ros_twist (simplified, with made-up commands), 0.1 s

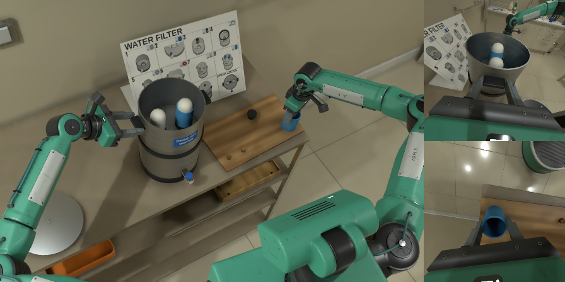R 656 -383 69, 0 -1 -100, -49 87 -1, 52. L 645 176 275, 15 -87 -47, -99 -17 0, 50. Base. Camera -99 349 1374, 48 -27 -84, -36 -93 10

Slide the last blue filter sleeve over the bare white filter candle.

right_twist: {linear: {x: 0.000, y: 0.041, z: 0.130}, angular: {x: 0.00, y: 0.00, z: 0.09}}
right_gripper: {position: 0.042}
left_twist: {linear: {x: 0.000, y: 0.000, z: 0.000}, angular: {x: 0.00, y: 0.00, z: 0.00}}
left_gripper: {position: 0.040}
cmd_vel: {linear: {x: 0.000, y: 0.000}, angular: {z: 0.00}}
